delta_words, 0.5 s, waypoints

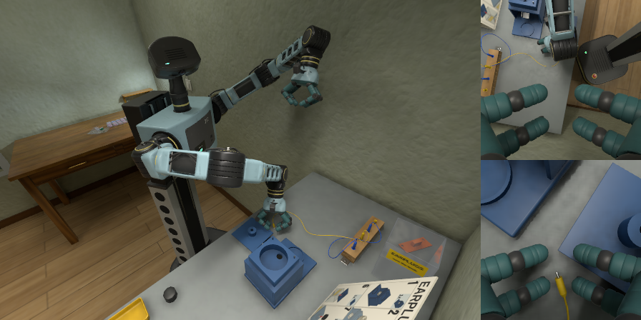R 69 689 540, -12 88 -47, -97 0 24, 20, tips 19 -18 109, 19 18 110, -19 18 109, -19 -18 109. L 175 284 726, -27 91 -32, -76 0 65, 22, tips 19 19 109, 19 -19 109, -19 -19 109, -19 19 109. Base. Camera 697, -4 55 83, 100 8 0

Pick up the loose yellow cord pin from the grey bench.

R down 5 away 1t500500500i500500500m500500500r500500500 L right 0 open 1t500500500i500500500m500499500r500501500 B500500500
